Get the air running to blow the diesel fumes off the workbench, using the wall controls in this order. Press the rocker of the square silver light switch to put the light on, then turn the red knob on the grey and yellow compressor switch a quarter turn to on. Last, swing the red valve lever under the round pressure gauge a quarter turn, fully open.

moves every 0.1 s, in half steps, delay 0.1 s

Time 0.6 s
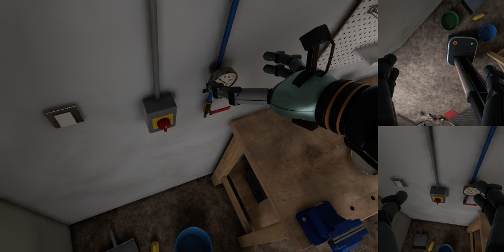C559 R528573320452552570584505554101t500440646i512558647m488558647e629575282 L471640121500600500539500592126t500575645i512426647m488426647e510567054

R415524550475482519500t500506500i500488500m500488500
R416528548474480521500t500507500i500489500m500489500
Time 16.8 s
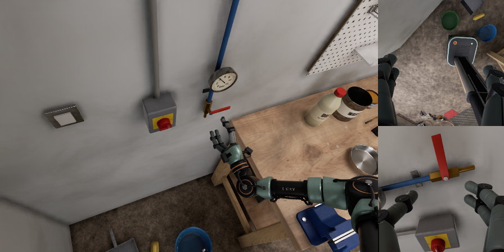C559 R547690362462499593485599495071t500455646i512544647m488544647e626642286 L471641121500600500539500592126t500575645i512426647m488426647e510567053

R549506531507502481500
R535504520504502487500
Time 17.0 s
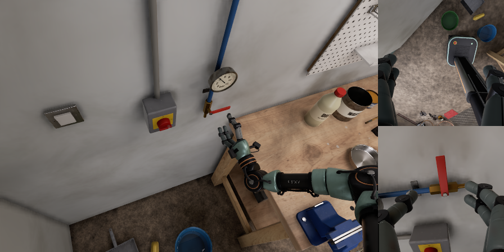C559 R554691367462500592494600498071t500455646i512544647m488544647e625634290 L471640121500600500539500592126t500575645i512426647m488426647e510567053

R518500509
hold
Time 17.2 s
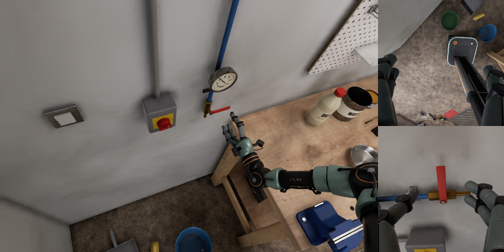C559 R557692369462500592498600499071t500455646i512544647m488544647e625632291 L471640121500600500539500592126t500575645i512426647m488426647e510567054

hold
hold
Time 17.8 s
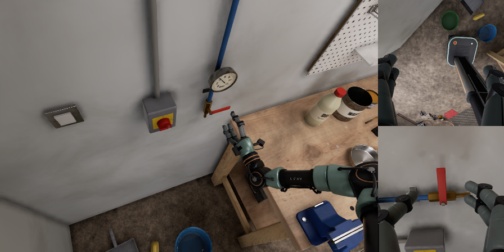C559 R557692369462500593498600499071t500455646i512544647m488544647e625631291 L471641121500600500539500592126t500575645i512426647m488426647e510567054

hold
hold
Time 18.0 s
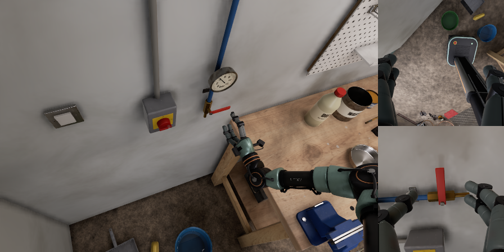C559 R557693369462500593498600499071t500455646i512544647m488544647e625632290 L471641121500600500539500592126t500575645i512426647m488426647e510567054

hold
hold
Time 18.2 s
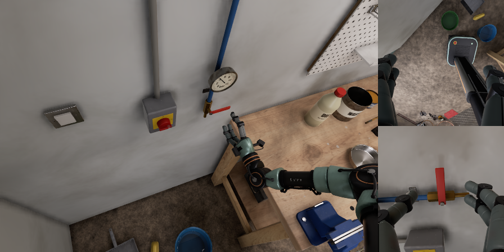C559 R557693369462500593498600499071t500455646i512544647m488544647e625633290 L471641121500600500539500592126t500575645i512426647m488426647e510567054

hold
R502496501t500501500i500499500m500499500
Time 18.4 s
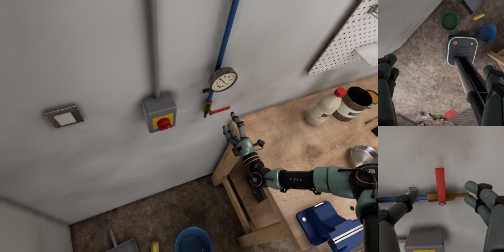C559 R557693369462500593498600499071t500455646i512544647m488544647e625633290 L471641121500600500539500592126t500575645i512426647m488426647e510567054

R498496517501500498500t500509500i500491500m500491500
R493498537t500512500i500488500m500488500
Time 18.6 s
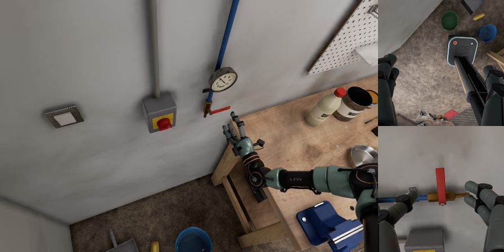C559 R557692370462500593499600499071t500456646i512543647m488544647e625632290 L471641121500600500539500592126t500575645i512426647m488426647e510567054

R488498547503500499500t500512500i500488500m500488500
R489498546503500499500t500512500i500488500m500488500
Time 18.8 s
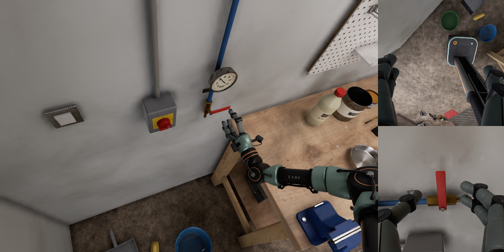C559 R556692374462500593499600500054t500464646i512535647m488536647e625635289 L471641121500600500539500592126t500575645i512426647m488426647e510567054

R489498535501500498500t500512500i500488500m500488500
R492496525t500513500i500487500m500488500
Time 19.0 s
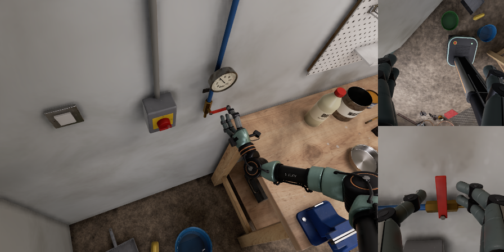C559 R554692379462499593500600501041t500471646i512529647m488529647e624640288 L471640121500600500539500592126t500575645i512426647m488426647e510567054

R495496515t500512500i500488500m500488500
R498498508499500502500t500505498i500496499m500497499
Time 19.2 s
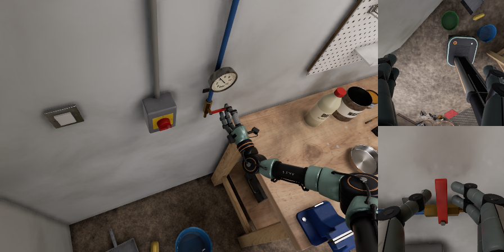C559 R553692382462499593500600501026t500479646i512521647m488522647e623642288 L471640121500600500539500592126t500575645i512426647m488426647e510567054

R499502502496500509500t500512495i500490497m500490497
R501508498493500519500t500502499i500498499m500499499
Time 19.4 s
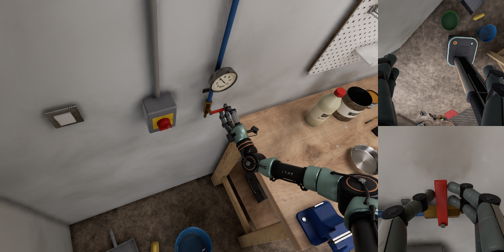C559 R553692383462500593499600500018t500483645i512517646m488518646e622643287 L471641121500600500539500592126t500575645i512426647m488426647e510567054

R500514496488500528500t500509498i500494499m500494499
R500520496486500533500t500516494i500491497m500491497
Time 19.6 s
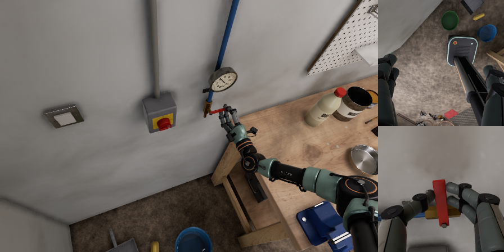C559 R553693383463499593491600497016t500483645i512515646m488516645e622645287 L471640121500600500539500592126t500575645i512426647m488426647e510567054

R497522496485500535500t500519492i500488496m500488496
R495522497484500537500t500516493i500490496m500490496
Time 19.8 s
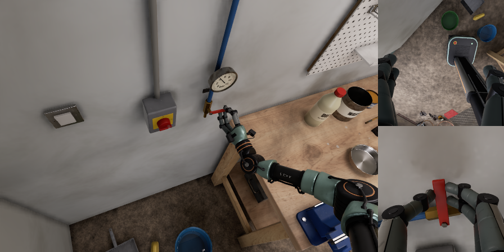C559 R553695383463499593478597492013t500484645i512514646m488515645e621648285 L471641121500600500539500592126t500575645i512426647m488426647e510567054

R496522496483500539500t500514494i500492497m500492497
R494520495483500539500t500513495i500493498m500493498
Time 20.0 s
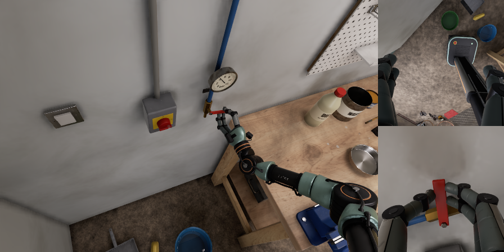C559 R552697382463499593465593487013t500484645i512513645m488515645e621651284 L471641121500600500539500592126t500575645i512426647m488426647e510567054

R492520494484500537500t500512495i500494498m500494498
R490520493484500537500t500511496i500495498
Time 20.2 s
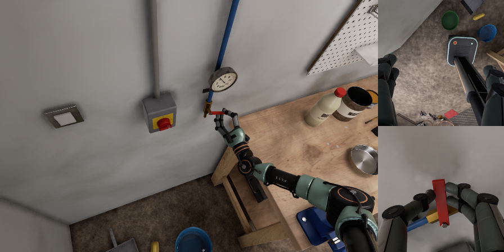C559 R551699382463500593453586482013t500484645i512513646m488515645e619653282 L471641121500600500539500592126t500575645i512426647m488426647e510567054

R487518494484500537500t500510496m500495498
R486516493486500538500i500495498
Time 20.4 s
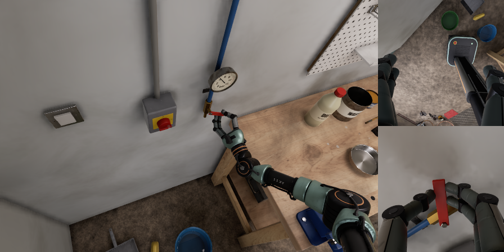C559 R550701382463500593442578477013t500484645i512514646m488515646e618656281 L471640121500600500539500592126t500575645i512426647m488426647e510567054

R486514493486500538500
R484514492484498537500t500510497i500496499m500496499
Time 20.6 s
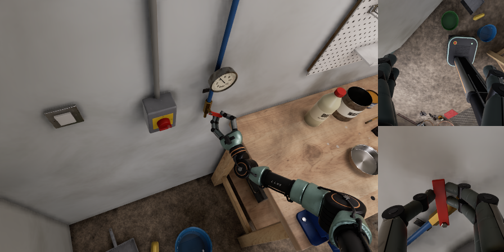C559 R549703381463499593432568474014t500484645i512513646m488515645e617659280 L471640121500600500539500592126t500575645i512426647m488426647e510567054

R482512491483498539500
R482510491484500537500
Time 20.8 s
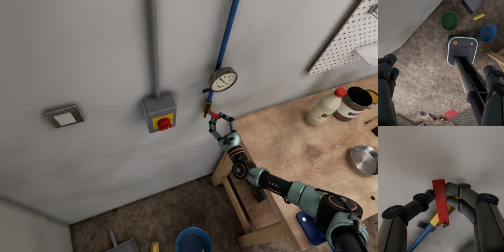C559 R547705380463500593423557470014t500483645i512514646m488515646e615661279 L471640121500600500539500592126t500575645i512426647m488426647e510567054

R480508490484500537500
R480508490484500537500t500509497
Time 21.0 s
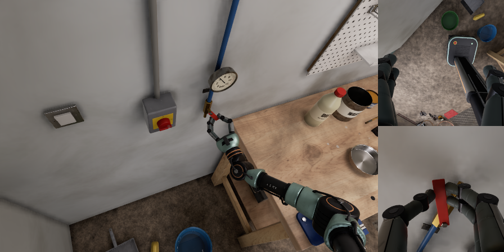C559 R546706380463500593416544467014t500484646i512514646m488515646e614662278 L471640121500600500539500592126t500575645i512426647m488426647e510567054

R478506489486500538500t500508497i500497499m500496499
R478504489486498538500m500497499
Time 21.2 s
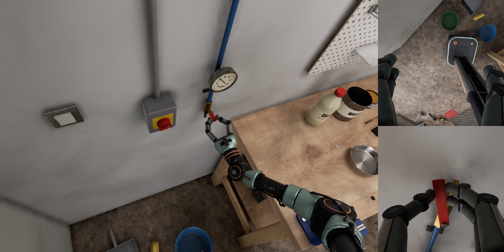C559 R544707379464500593411530465014t500484646i512514646m488515646e613664277 L471640121500600500539500592126t500575645i512426647m488426647e510567053

R478502489484498537500t500507497
R478498489484500537500i500498499
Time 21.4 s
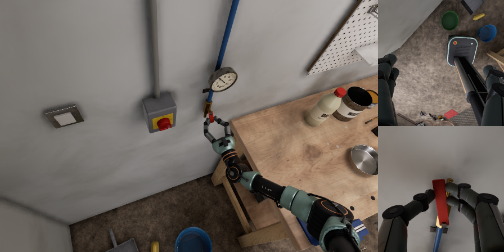C559 R542707378463500593408516464014t500483646i512514646m488515646e611665276 L471640121500600500539500592126t500575645i512426647m488426647e510567054

R478498489485500535500m500498499
R480496490488498534500
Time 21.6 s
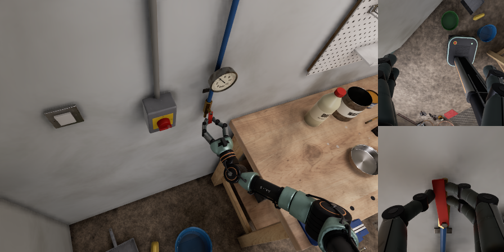C559 R540708377464500593407502464014t500483646i512514646m488515646e611666276 L471640121500600500539500592126t500575645i512426647m488426647e510567054

R486496493492498521500t500509497i500497499m500497499
Rm500496499
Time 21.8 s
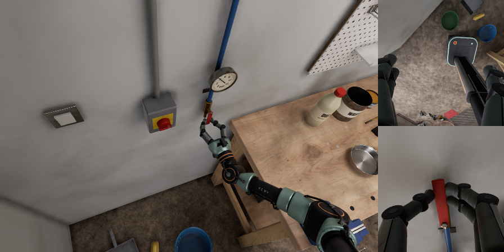C559 R538708377463500593407490463015t500483646i512513646m488515646e610667275 L471640121500600500539500592126t500575645i512426647m488426647e510567054

Rt500511496i500497499m500495499
Rm500496499
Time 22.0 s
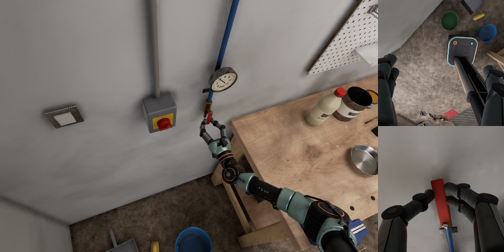C559 R538708377463501593408489463014t500482646i512513645m488515646e610667275 L471640121500600500539500592126t500575645i512426647m488426647e510567054

hold
hold
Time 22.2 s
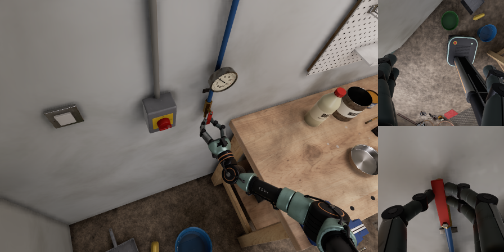C559 R538708377463501593408489463014t500482646i512513645m488515646e610667275 L471640121500600500539500592126t500575645i512426647m488426647e510567054

Rt500510496i500499500m500497499
R494494495t500507498m500498500
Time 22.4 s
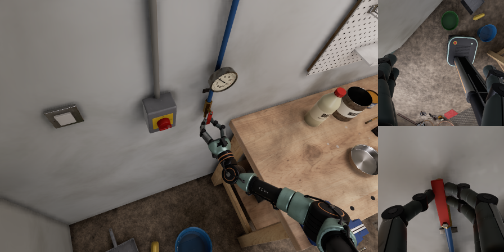C559 R538708377463501593408489463014t500482646i512513645m488515646e610667275 L471640121500600500539500592126t500575645i512426647m488426647e510567054

R497496487t500502499m500499500
R503496477t500499500i500501500m500501500
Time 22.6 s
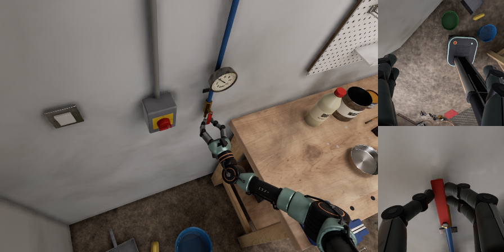C559 R538708376463501593408489463015t500482646i512513646m488515646e610667275 L471640121500600500539500592126t500575645i512426647m488426647e510567054

R511496456t500499500i500503500m500503500
R519494438t500498499i500505500m500505500
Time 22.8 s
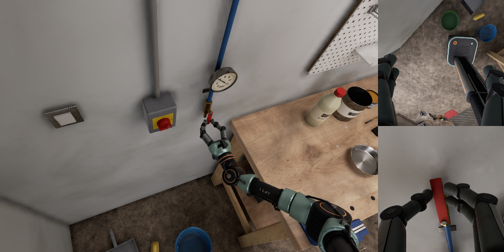C559 R538708374463501593408489463017t500480646i512513646m488515646e611667275 L471640121500600500539500592126t500575645i512426647m488426647e510567053

R532496422t500493499i500510500m500509500
R538496410t500485500i500518501m500517501
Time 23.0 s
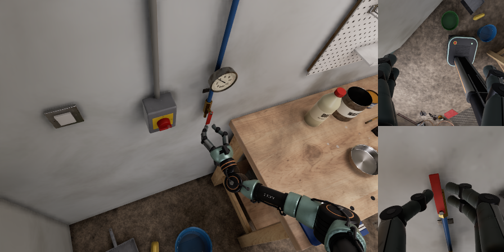C559 R540707367463501593408489463021t500479646i512516646m488518646e616665273 L470641121500600500539500592126t500575645i512426647m488426647e510567054

R537498407t500479500i500524501m500523501
R535498408t500475500i500528501m500527501
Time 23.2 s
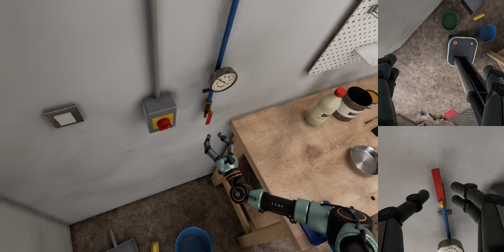C559 R545707357463501593408489463039t500470646i512526646m488527647e622663271 L471640121500600500539500592126t500575645i512426647m488426647e510567054

R529498418t500474500i500529500m500528500
R522498437t500473500i500528500m500525500
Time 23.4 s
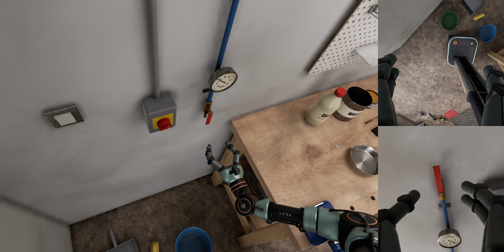C559 R548707347463501593408489463072t500455646i512543647m488544648e628661268 L471640121500600500539500592126t500575645i512426647m488426647e510566054

R513498469t500474500i500525500m500522500
R505498489t500484500
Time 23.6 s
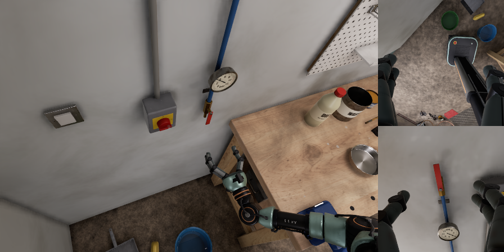C559 R550707341463501593408489463106t500438647i512561648m488560648e631660265 L471641121500600500539500592126t500575645i512426647m488426647e510566054

Rt500493499i500509499m500511499
Rt500497499
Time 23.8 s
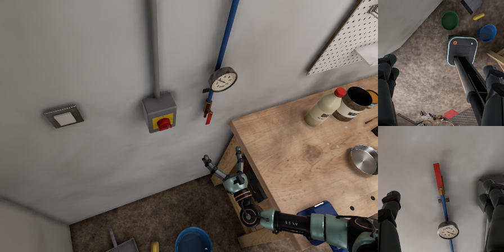C559 R550707341463500593408489463126t500426646i512572647m488570648e632660265 L471641121500600500539500592126t500575645i512426647m488426647e510567054

Rt500498499m500503499
hold
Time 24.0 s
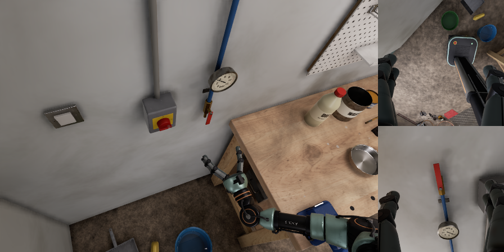C559 R550707341463500593408489463126t500425646i512573647m488574647e632660265 L471641121500600500539500592126t500575645i512426647m488426647e510567054

hold
hold
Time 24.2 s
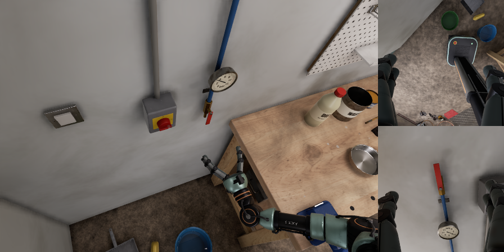C559 R550707341463500593408489463126t500425645i512574647m488574647e632660264 L471641121500600500539500592126t500575645i512426647m488426647e510567054

hold
hold
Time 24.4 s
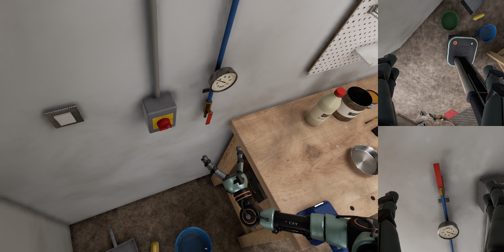C559 R550707341463500593408489463126t500424645i512574647m488574646e632660264 L471641121500600500539500592126t500575645i512426647m488426647e510567054

hold
hold
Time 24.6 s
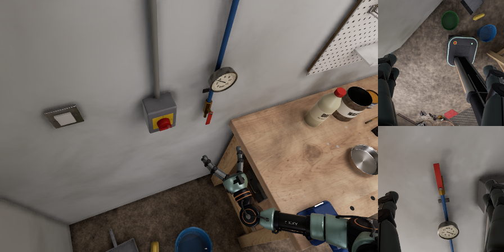C559 R550707341463500593408489463126t500424645i512574647m488574646e632660264 L471641121500600500539500592126t500575645i512426647m488426647e510567054

hold
hold
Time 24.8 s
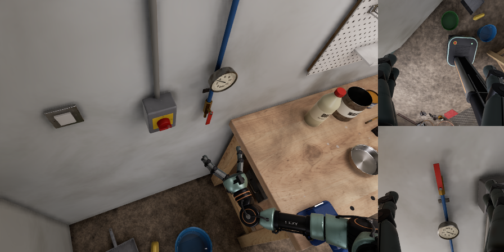C559 R550707341463500593408489463126t500424645i512574647m488574646e632660264 L471641121500600500539500592126t500575645i512426647m488426647e510567054

hold
hold
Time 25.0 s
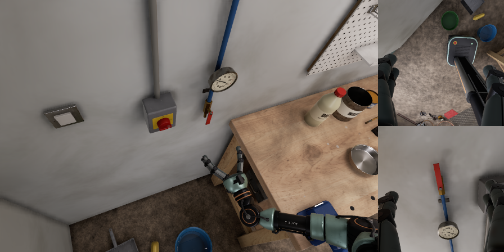C559 R550707341463500593408489463126t500424645i512574647m488574646e632660264 L471641121500600500539500592126t500575645i512426647m488426647e510567054

hold
hold
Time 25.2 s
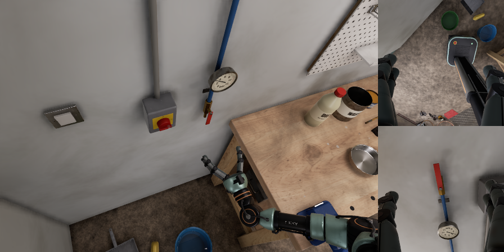C559 R550707341463500593408489463126t500424645i512574647m488574646e632660264 L471641121500600500539500592126t500575645i512426647m488426647e510567054

hold
hold
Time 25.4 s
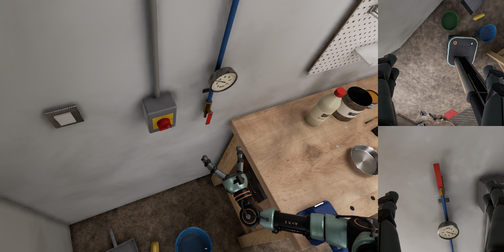C559 R550707341463500593408489463126t500424645i512574647m488574646e632660264 L471641121500600500539500592126t500575645i512426647m488426647e510567054

hold
hold
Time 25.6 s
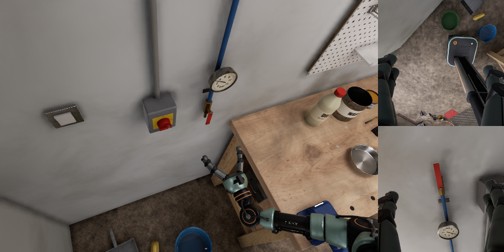C559 R550707341463500593408489463126t500424645i512574647m488574646e632660264 L471641121500600500539500592126t500575645i512426647m488426647e510567054

hold
hold
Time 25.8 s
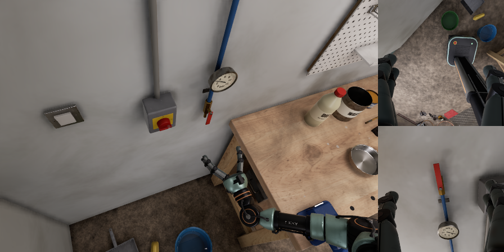C559 R550707341463500593408489463126t500424645i512574647m488574646e632660264 L471641121500600500539500592126t500575645i512426647m488426647e510567054

hold
hold
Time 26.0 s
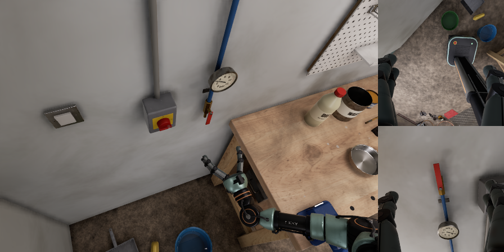C559 R550707341463500593408489463126t500424645i512574647m488574646e632660264 L471641121500600500539500592126t500575645i512426647m488426647e510567054

done
